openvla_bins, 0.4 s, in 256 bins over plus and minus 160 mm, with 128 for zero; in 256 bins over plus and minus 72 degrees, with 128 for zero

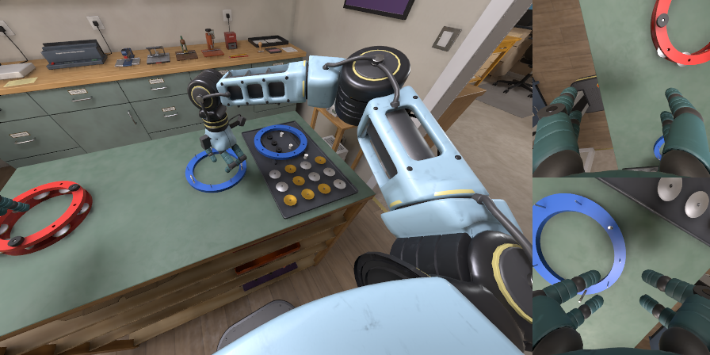R -124 -42 548, 0 65 76, 74 51 -44, 47, tips 19 -32 116, 19 32 116, -19 32 116, -19 -31 116. L -477 108 298, 0 65 76, -24 -73 63, 112, tips 19 66 131, 19 -66 131, -19 -66 131, -19 66 131. Base. Head -26 49. Camera 496, 0 -65 -76

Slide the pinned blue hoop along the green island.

131 136 141 128 128 128 109 128 128 128 128 128 128 128 128 128 128 128 128 128 128 128 128 128 128 255 128 128 128 128 128 128 128 128 128 128 128 128 128 128 128 128 128
